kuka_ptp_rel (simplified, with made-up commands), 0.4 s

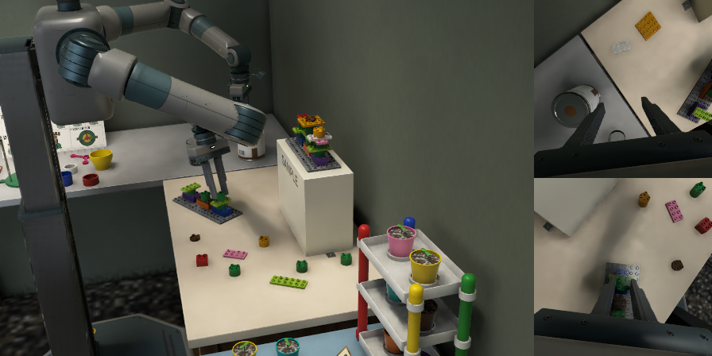R joints 65 16 -105 117 55 -98 -9, 415 -66 78, 11 -25 -96, -90 -43 0, 30. L joints 90 43 -112 105 -96 69 -146, 580 249 177, 0 0 -100, -48 -88 0, 80. Torso joints 862. Base. Camera 109 -1808 911, 24 88 -41, 96 -28 -5

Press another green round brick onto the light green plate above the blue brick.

R: PTP_REL {A1 -0.77, A2 -0.11, A3 -0.60, A4 -1.41, A5 -0.99, A6 0.88, A7 -0.52}
R: GRIP(0.0)
L: PTP_REL {A1 -0.04, A2 -0.10, A3 0.02, A4 -0.24, A5 0.11, A6 0.00, A7 -0.17}
